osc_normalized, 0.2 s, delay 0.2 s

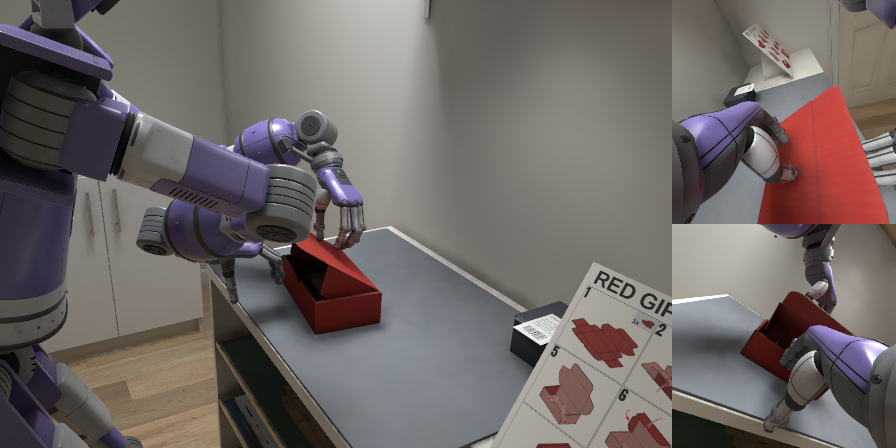R 353 30 880, 42 -1 -91, 91 -3 42, 73, tips 11 -11 123, 21 77 125, 5 77 127, -13 77 121. L 489 12 958, -22 -9 -97, -38 92 0, 37, tips 15 -20 125, 21 -72 125, 4 -73 125, -12 -73 122. Base. Camera 90 -964 1411, 36 86 -37, 92 -38 2

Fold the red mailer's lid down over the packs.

[-0.069, -0.058, 0.066, -0.003, 0.018, -0.014, -0.52, 0.000, 0.000, 0.000, 0.000, 0.000, 0.000, 0.000, 0.000, 0.000, 0.000, 0.000, 0.000, 0.000, -0.008, -0.046, 0.022, -0.047, -0.072, 0.24, 0.000, 0.000, 0.000, 0.000, 0.000, 0.000, 0.000, 0.000, 0.000, 0.000, 0.000, 0.000, 0.000, 0.000, 0.000]
